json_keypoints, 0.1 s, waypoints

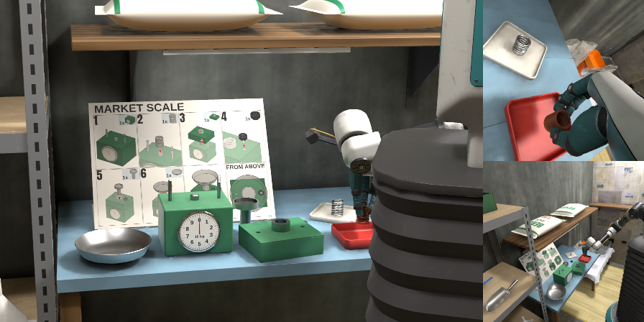R 225 -535 74, 0 -1 -100, -31 -95 1, 21, tips 14 28 124, 24 63 126, 5 63 125, -10 43 56, -22 41 51. Base. Camera 62 1148 620, 24 -94 -26, -97 -25 1
{"arm": {"points": [224.8, -534.5, 193.5, 230.9, -516.1, 73.4, 218.5, -554.6, 73.6], "thumb": [14.3, 27.5, 123.7], "index": [24.0, 62.8, 125.5], "middle": [5.5, 63.4, 125.0], "ring": [-9.8, 42.8, 55.9], "little": [-21.7, 41.4, 50.7]}, "base": [0.0, 0.0, 0.000]}

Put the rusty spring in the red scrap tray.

{"arm": {"points": [224.9, -534.7, 193.7, 228.6, -522.8, 73.6, 220.5, -548.1, 73.7], "thumb": [16.6, 46.1, 118.3], "index": [22.0, 50.8, 121.6], "middle": [5.4, 53.8, 120.8], "ring": [-9.9, 43.4, 55.9], "little": [-21.3, 41.4, 50.7]}, "base": [-0.4, 0.0, 0.000]}
